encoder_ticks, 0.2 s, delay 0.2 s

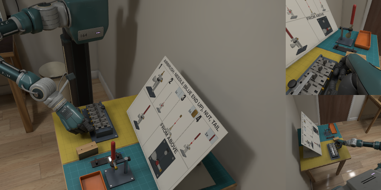R joints 92 72 -114 112 69 -20 64, 526 -180 28, 1 58 -81, 100 -2 0, 5, tips 17 32 106, 18 62 108, 6 43 74, -10 40 65, -22 39 59. Torso joints 604. Camera 1161 -406 703, -64 47 -61, 55 83 7
3090,2868,748,3327,2838,1820,2781,5,17,32,106,18,62,108,6,43,74,-10,40,65,-22,39,59,604

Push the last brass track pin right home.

3096,2870,747,3327,2852,1819,2768,13,17,25,106,16,70,108,6,43,74,-10,41,65,-22,39,59,604
